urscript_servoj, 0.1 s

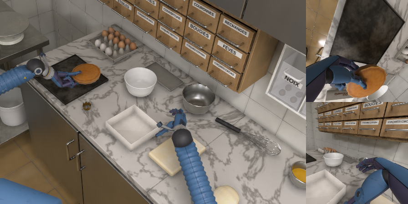R joints 95 25 -71 91 -115 46 -115, 857 149 144, 4 66 -75, 93 24 26, 116, tips 15 -27 139, 23 111 142, 6 111 142, -11 112 137. L joints -24 90 45 99 -79 53 -12, 752 678 140, 94 -33 -6, 6 -1 100, 24, tips 15 -28 145, 23 -66 142, 7 -66 142, -9 -35 58. Torso joints 224. Camera -82 -590 1430, 54 48 -70, 72 -69 9
servoj([1.6656, 0.4281, -1.2456, 1.5870, -1.9985, 0.8011, -2.0038]) # right
rq_move(0) # right
set_thumb([0.015, -0.027, 0.139]) # right
set_index([0.023, 0.111, 0.142]) # right
set_middle([0.006, 0.111, 0.142]) # right
set_ring([-0.011, 0.112, 0.137]) # right
servoj([-0.4156, 1.5678, 0.7838, 1.7349, -1.3794, 0.9218, -0.2047]) # left
rq_move(203) # left
set_thumb([0.015, -0.028, 0.145]) # left
set_index([0.023, -0.066, 0.142]) # left
set_middle([0.007, -0.066, 0.142]) # left
set_ring([-0.009, -0.035, 0.058]) # left
set_torso([0.224])

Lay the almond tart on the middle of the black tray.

set_thumb([0.016, -0.027, 0.139]) # right
set_ring([-0.011, 0.111, 0.137]) # right
servoj([-0.4084, 1.5857, 0.7621, 1.6549, -1.4023, 0.9167, -0.1843]) # left
rq_move(236) # left
set_thumb([0.016, -0.033, 0.145]) # left
set_index([0.023, -0.060, 0.140]) # left
set_middle([0.006, -0.061, 0.140]) # left
set_ring([-0.009, -0.036, 0.058]) # left
